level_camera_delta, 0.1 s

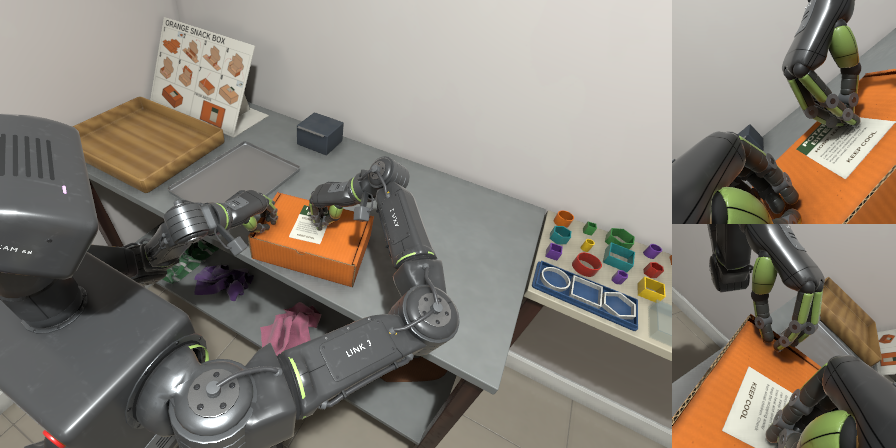R -1 631 629, -15 99 6, -93 -16 33, 0, tips 11 50 120, 20 47 124, 1 51 124, -13 51 122, -27 53 109. L -126 631 625, 27 90 35, -54 44 -72, 4, tips 16 -41 122, 21 -60 125, 4 -60 125, -12 -60 121, -28 -63 110. Base. Camera 1564, 4 70 71, 100 -6 0

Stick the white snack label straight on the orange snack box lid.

R491502467499500500500t506520488i500487493m503491496r500500500l500500500 L500508498499500502536t497536504i500500500m500500500r500500500l500500500 B500500500
